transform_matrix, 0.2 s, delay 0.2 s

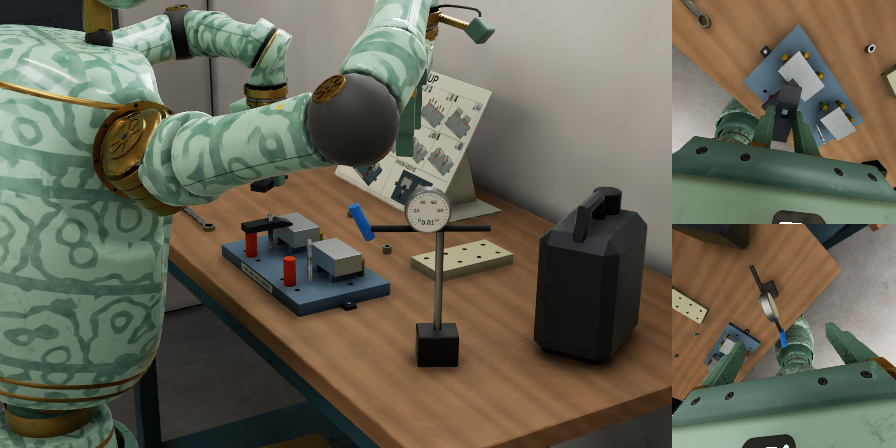R 397 -334 333, -1 0 -100, -61 -79 0, 110. L 408 94 151, 1 0 -100, 58 -81 0, 25. Base. Camera -329 -1454 716, 45 82 -35, 87 -49 -1
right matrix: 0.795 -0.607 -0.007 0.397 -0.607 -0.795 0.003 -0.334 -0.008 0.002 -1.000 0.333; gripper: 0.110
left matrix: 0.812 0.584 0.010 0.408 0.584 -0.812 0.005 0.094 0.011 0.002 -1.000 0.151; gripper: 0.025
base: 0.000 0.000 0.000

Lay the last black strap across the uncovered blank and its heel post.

right matrix: 0.795 -0.607 -0.007 0.397 -0.607 -0.795 0.005 -0.334 -0.008 0.000 -1.000 0.333
left matrix: 0.950 0.311 0.009 0.403 0.312 -0.950 -0.004 0.012 0.007 0.007 -1.000 0.164; gripper: 0.000
